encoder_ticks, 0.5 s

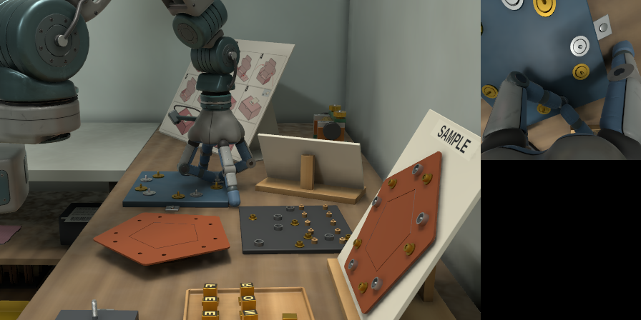R joints 38 -64 40 107 0 32 34, 535 63 3, 0 0 -100, 99 -14 0, 6, tips 0 -13 127, 115 0 145, 0 13 127, -116 0 145. Torso joints 579. Base. Camera 81 -976 358, 42 87 -26, 90 -44 0
2482,1320,2508,3267,2050,2415,2429,6,0,-13,127,115,0,145,0,13,127,-116,0,145,579,0,0,2048

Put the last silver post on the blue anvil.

2482,1321,2509,3266,2052,2416,2429,12,0,-16,127,115,0,146,0,16,127,-115,0,145,579,0,0,2048
